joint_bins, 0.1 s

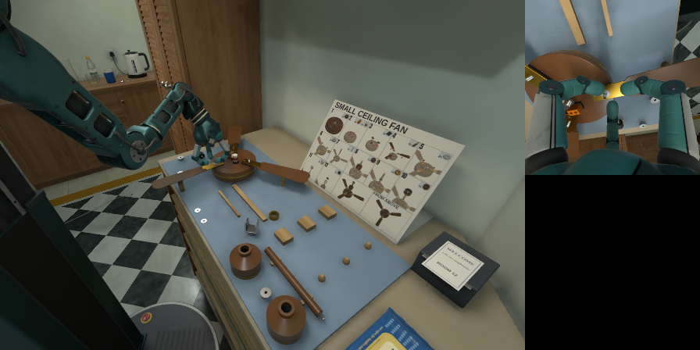R joints -70 22 85 -40 -100 -106, 293 378 95, -1 -1 -100, -97 24 1, 27, tips 0 -22 137, 19 11 137, -18 11 136. Torso joints 801. Base. Camera 441 -378 566, 3 81 -58, 100 -6 -2

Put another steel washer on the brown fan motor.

130 116 142 127 121 130 46 128 128 128 128 128 128 128 128 128 128 128 128 128
